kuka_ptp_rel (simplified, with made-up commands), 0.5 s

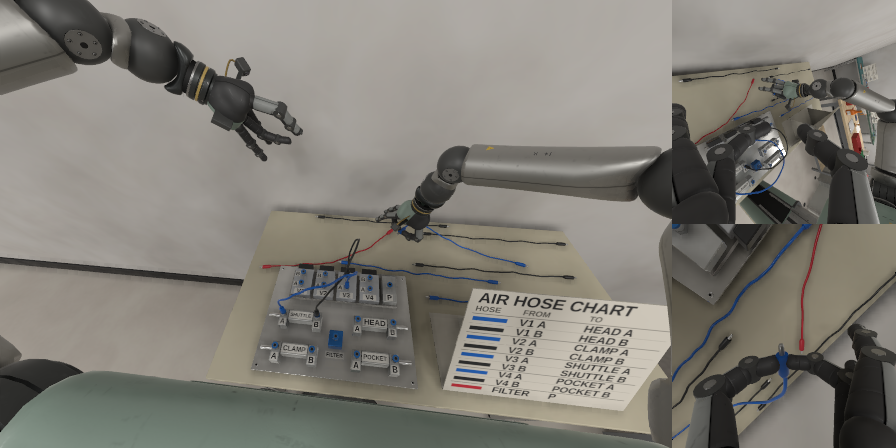R joints 101 32 -120 93 -53 3 104, 610 -154 979, 18 15 -97, 65 72 24, 5, tips 0 -13 128, 23 78 145, 0 9 130, -23 81 144. L joints 133 61 -118 107 -37 40 -124, 563 151 1322, 21 -76 -61, -38 -64 66, 30, tips 0 25 145, 23 -102 129, 0 -23 147, -23 -103 129. Torso joints 830. Base. Head 6 49. Camera 133 9 1553, 65 7 -76, 10 -99 0

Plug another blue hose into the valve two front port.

R: PTP_REL {A1 5.46, A2 -0.14, A3 -2.83, A4 2.75, A5 7.58, A6 2.85, A7 -28.16}
R: GRIP(0.0)
L: PTP_REL {A1 -0.04, A2 0.02, A3 -0.02, A4 0.04, A5 0.03, A6 -0.05, A7 -0.02}
